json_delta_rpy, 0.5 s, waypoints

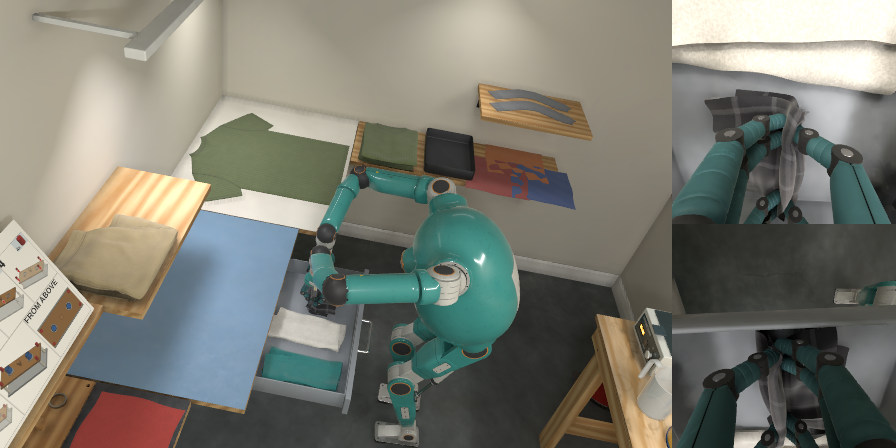R 467 -60 733, -1 -1 -100, -100 0 1, 0, tips 0 -13 145, 12 -1 146, -12 2 145. L 470 59 732, 0 0 -100, 100 0 0, 0, tips 0 12 145, 12 -5 146, -12 -5 147. Base. Camera 397 1525 2351, 2 -77 -64, -98 -14 13

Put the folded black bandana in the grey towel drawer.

{"right": {"position": {"x": 3.5, "y": 1.2, "z": -7.6}, "rotation": {"roll": 0.3, "pitch": -0.1, "yaw": 0.0}, "thumb": {"thumb_x": 0.0, "thumb_y": 12.5, "thumb_z": -5.6}, "index": {"index_x": 0.0, "index_y": -10.0, "index_z": -5.3}, "middle": {"middle_x": 0.0, "middle_y": -9.2, "middle_z": -4.6}}, "left": {"position": {"x": 3.5, "y": -0.2, "z": -6.7}, "rotation": {"roll": 0.0, "pitch": -0.2, "yaw": 0.0}, "thumb": {"thumb_x": 0.0, "thumb_y": -15.3, "thumb_z": -7.2}, "index": {"index_x": 0.0, "index_y": 10.2, "index_z": -4.9}, "middle": {"middle_x": 0.0, "middle_y": 13.7, "middle_z": -6.6}}}
